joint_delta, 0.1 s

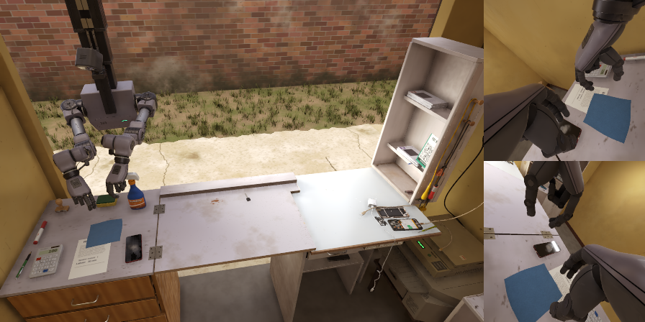R joints 65 -15 56 2 -86 -16, 732 -86 190, 2 -2 -100, 88 47 0, 52, tips 15 13 124, 23 80 126, 5 80 125, -11 40 66, -27 38 60. L joints 75 -16 45 6 -85 -19, 743 53 235, 2 2 -100, -83 55 -1, 32, tips 15 -23 124, 23 -70 125, 5 -70 125, -11 -40 67, -27 -37 60. Torso joints 494. Base. Camera 1842 313 1086, -79 23 -57, 28 96 0

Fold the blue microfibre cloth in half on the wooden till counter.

R505500499501496501499t500500500i500500500m500501500r500500500l500500500 L505500497501498501499t500500500i500500501m500500500r500499499l500501499 T472
